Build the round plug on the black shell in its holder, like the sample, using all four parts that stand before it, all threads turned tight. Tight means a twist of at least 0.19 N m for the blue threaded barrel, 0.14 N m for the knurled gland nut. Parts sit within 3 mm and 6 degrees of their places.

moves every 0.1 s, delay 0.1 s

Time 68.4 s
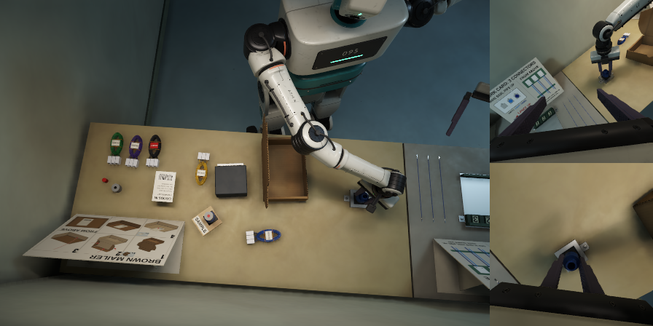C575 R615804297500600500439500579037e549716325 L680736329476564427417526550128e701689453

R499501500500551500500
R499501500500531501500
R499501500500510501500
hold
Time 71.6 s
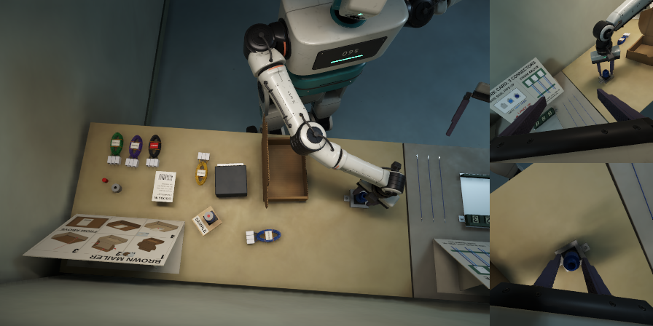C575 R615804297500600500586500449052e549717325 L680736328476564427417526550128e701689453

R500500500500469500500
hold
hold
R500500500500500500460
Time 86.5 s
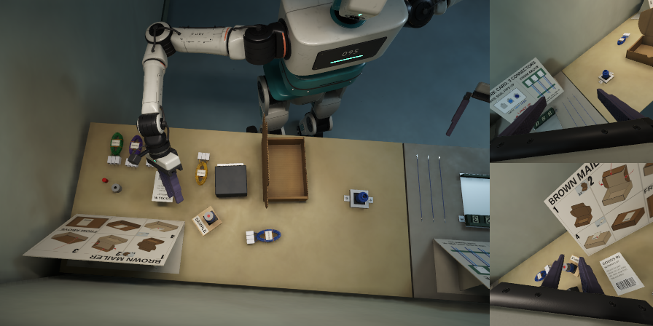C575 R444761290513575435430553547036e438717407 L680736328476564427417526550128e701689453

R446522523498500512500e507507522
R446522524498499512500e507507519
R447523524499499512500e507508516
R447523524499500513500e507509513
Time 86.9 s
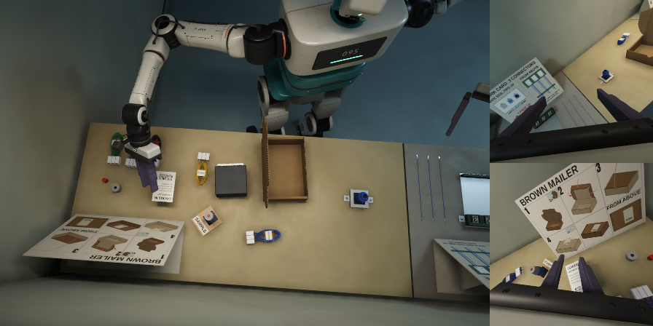C575 R420771300500574433421541545036e441720417 L680736328476564427417526550128e701689453

R447524524498500513500e507510511
R447524524498500513500e506511507
R447524522499500513500e505514501
R447525521500500514500e505517497
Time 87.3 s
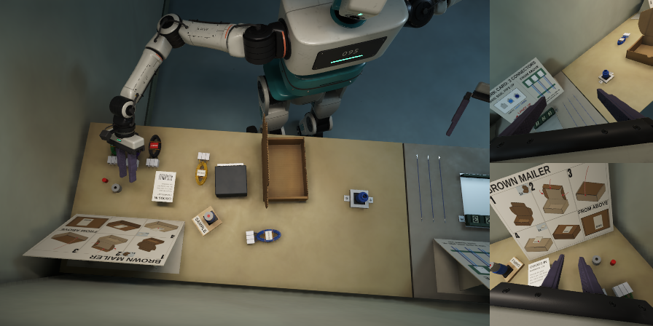C575 R396781311487571431414526543036e444725421 L680736328476564427417526550128e701689453

R447526519499500515500e504519492
R449526516499500514500e504521486
R458524508500501513500e502520481
R469521500500501511500
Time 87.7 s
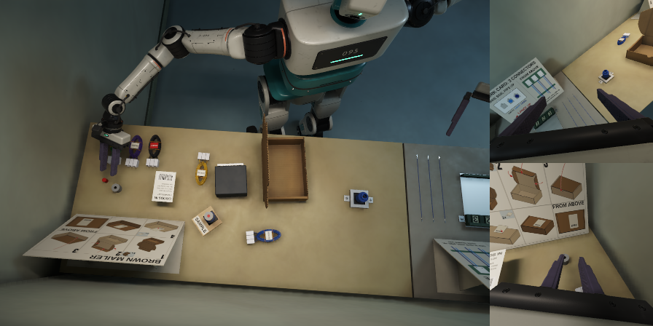C575 R374793319473566430410508543036e446734417 L680736329476564427417526550128e701689453

R482514496500501507500
R492506495500500504500
R497502497
hold
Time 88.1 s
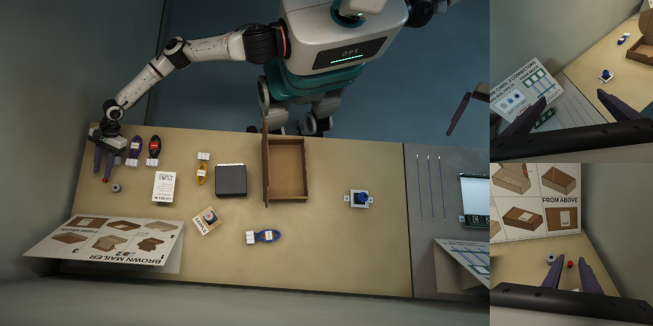C575 R367798317467563430410500543036e447739410 L680736328476564427417526550128e701689453

hold
hold
R499505497
R497510495
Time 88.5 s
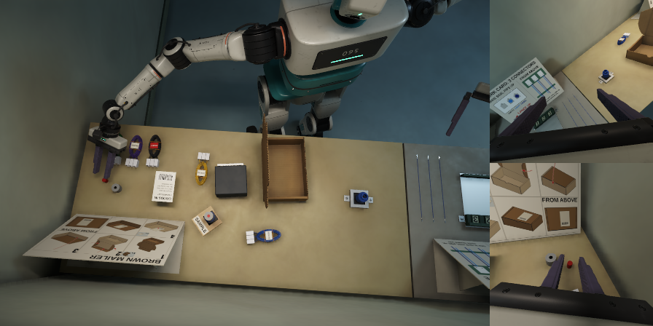C575 R367799317466563430410500543036e447739410 L680736328476564427417526550128e701689453

R496515492
R496518491
R497515493
R498510496
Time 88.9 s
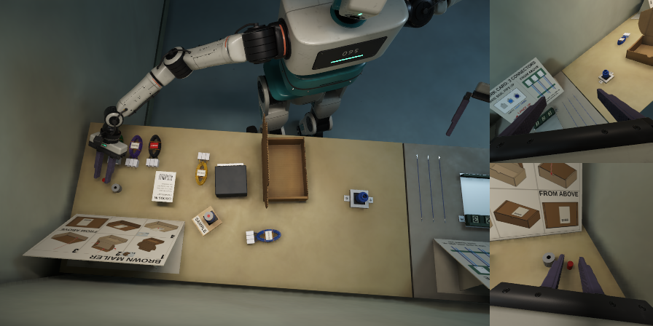C575 R365806314467563430410500543036e447742403 L680736328476564427417526550128e701689453

R499505498
hold
hold
R500500500500501500464
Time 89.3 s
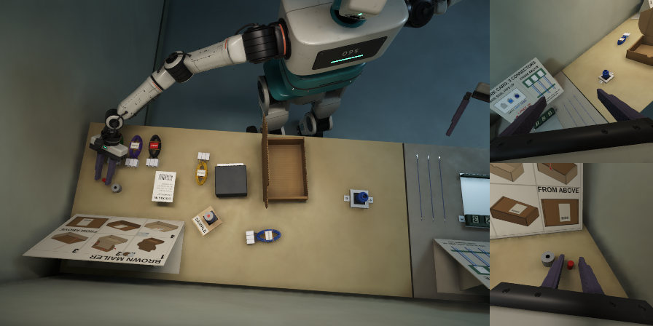C575 R365808313467563430410500543036e447744400 L680736328476564427417526550128e701689453

hold
hold
hold
hold
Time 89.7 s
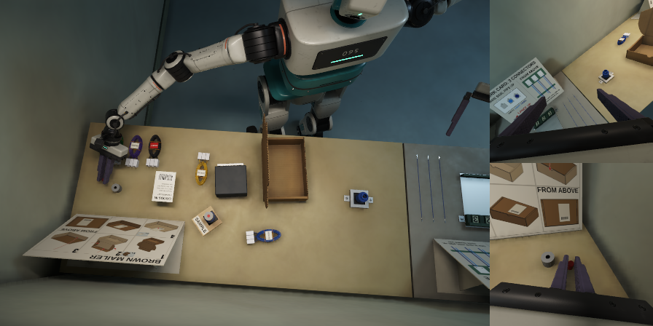C575 R365808313466563430410500544015e447744400 L680736328476564427417526550128e701689453

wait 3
R500490500500499500500
R502478498501498499500
R515466489501496498500
R528461480501495497500e491477517
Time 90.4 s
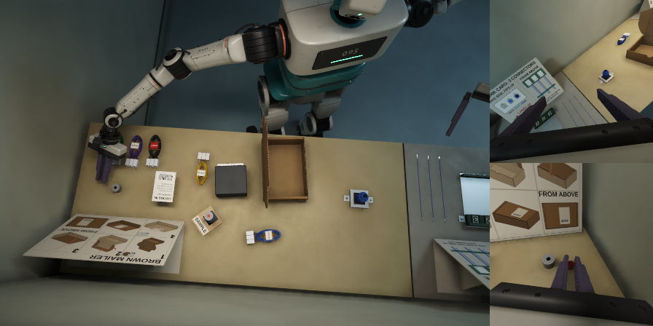C575 R366801312468564430409500542015e445738405 L680736328476564427417526550128e701689453

R540464472502494496500e492478512
R548470466502492495500e492480503
R552476464502492495500e493483498
R554479464501492496500e494486494
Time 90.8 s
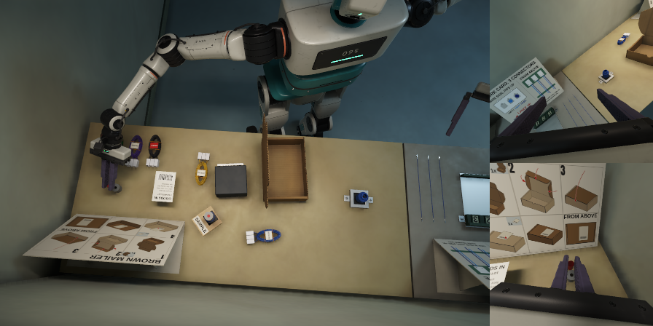C575 R382787301477567429406504534015e442731408 L680736328476564427417526550128e701689453

R555480466501493496500e494487491
R556480468501493496500e495488490
R558480472501493497500e495488489
R559479475501493498500e496490488
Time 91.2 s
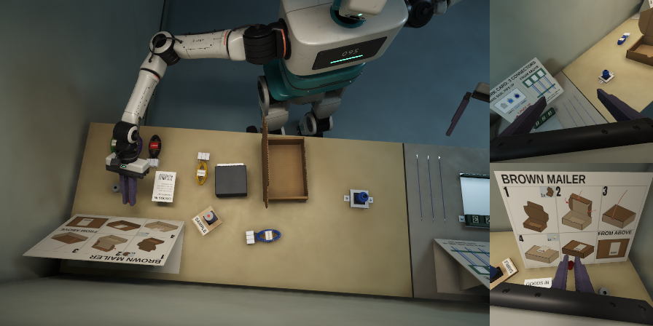C575 R406778286489569429403509524015e439724404 L680736328476564427417526550128e701689453

R560479478501493499500e497493488
R560478480501494499500e497492486
R561479483502494500500e497491482
R561479486501494500500
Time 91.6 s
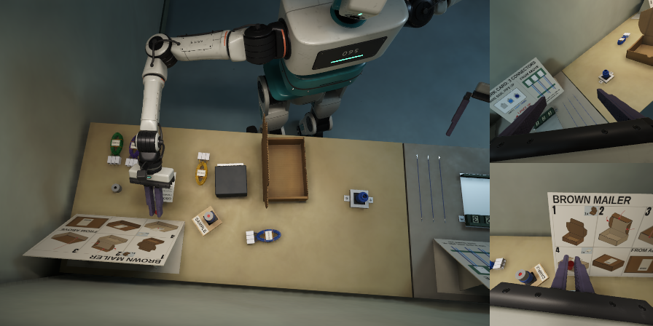C575 R433769276497571429402510515015e438720398 L680736328476564427417526550128e701689453

R562479488501495500500
R562479490501495501500
R563480492502495501500
R563480493502495501500
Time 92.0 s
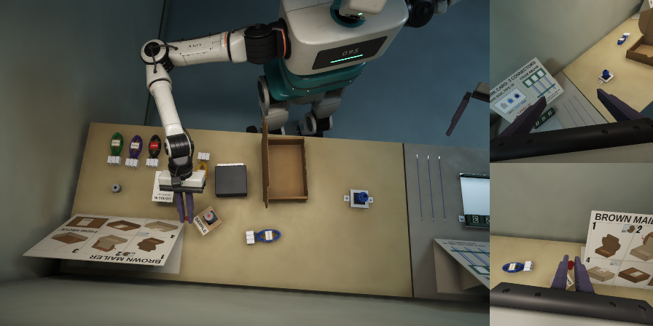C575 R460759270501572431401508507015e437714388 L680736328476564427417526550128e701689453

R563481494501495502500
R563482495501495502500
R564483496501495501500
R565486497501495501500
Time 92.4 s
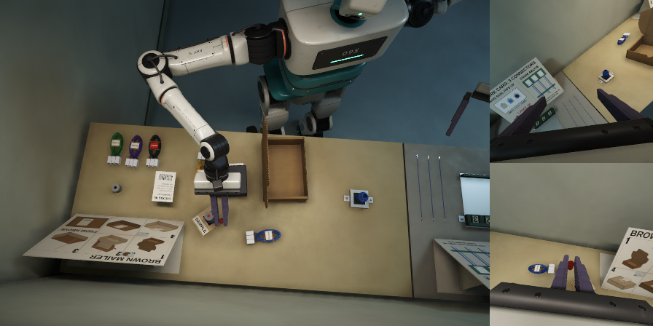C575 R489751268504574432400505500015e439704371 L680736328476564427417526550128e701689453

R565489499501495501500e524468455
R565491501500496502500e530466455
R565493505500496502500
R566500509500496501500
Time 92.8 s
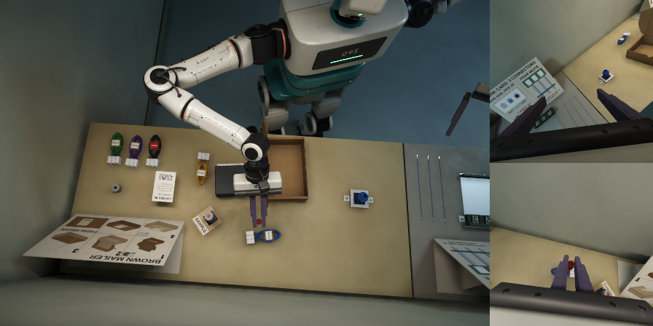C575 R518745267506574433400502493015e450691351 L680736328476564427417526550128e701689453

R565506512499496501500e544481461
R563510516499496501500e548484464
R561514521499496500500e549491468
R559518524498496499500e551498471
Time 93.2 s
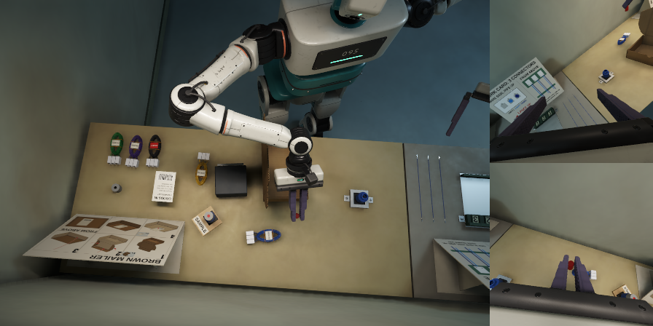C575 R547747272508574433401499488015e470682333 L680736328476564427417526550128e701689453

R557522525497495499500e554503474
R556524527497495499500
R553525529497496499500
R552527530497496499500e560518486
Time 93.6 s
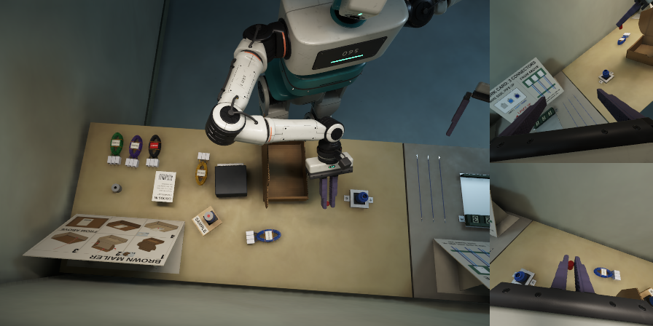C575 R572757284512571431402499482015e494683321 L680736328476564427417526550128e701689453

R551528531497496499500e562519492
R550529531497496499500e562522498
R548531530497496498500
R545532528496496498500
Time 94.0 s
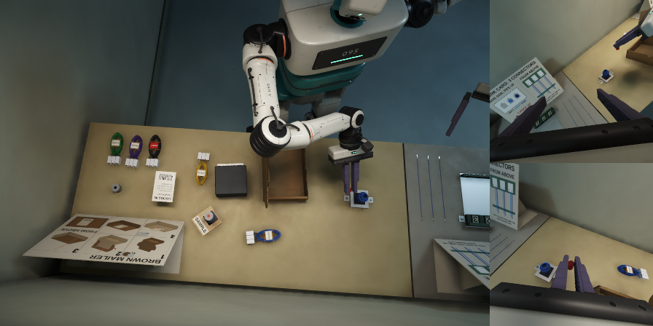C575 R595769297517568428403499476015e522692317 L680736328476564427417526550128e701689453

R535530522496496499500
R523526515497496499500
R511518507
R503511501
